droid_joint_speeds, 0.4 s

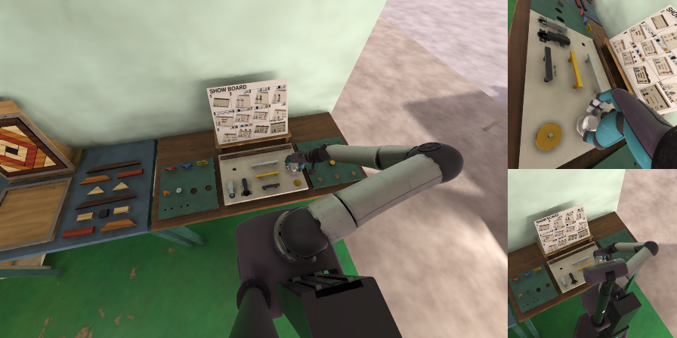R joints 77 75 45 103 -23 23 -86, 428 -167 929, 0 -1 -100, 63 77 -1, 34, tips 15 22 124, 24 71 126, 6 71 126, -10 40 66, -22 39 59. Torso joints 884. Base. Head -12 60. Camera 6 138 1752, 49 -10 -87, -20 -98 0

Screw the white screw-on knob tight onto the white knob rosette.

[-0.46, 0.20, 0.14, -0.65, -0.38, 1.39, -1.19, 0.67, 0.000, 0.000, 0.000, 0.000, 0.000, 0.000, 0.000, 0.000, 0.000, 0.000, 0.000, 0.000, 0.000, 0.000, 0.000, -0.001, 0.000, 0.000, 0.000, 0.00, 0.00]
